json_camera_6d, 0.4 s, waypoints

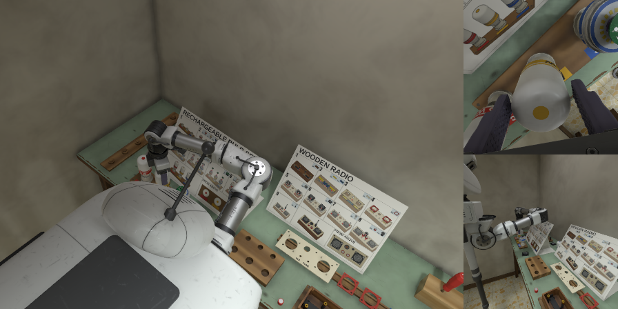R -264 75 1347, -6 66 75, 37 71 -60, 65. Base. Camera 1199, 7 -67 -74
{"arm": {"position": [-0.264, 0.075, 1.347], "rotation": [0.926, -0.239, 0.292, 0.372, 0.709, -0.599], "gripper": 0.065}, "base": [0.000, 0.000, 0.000]}

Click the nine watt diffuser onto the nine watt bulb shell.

{"arm": {"position": [-0.264, 0.071, 1.342], "rotation": [0.926, -0.239, 0.293, 0.373, 0.707, -0.601], "gripper": 0.065}, "base": [0.000, 0.000, 0.000]}
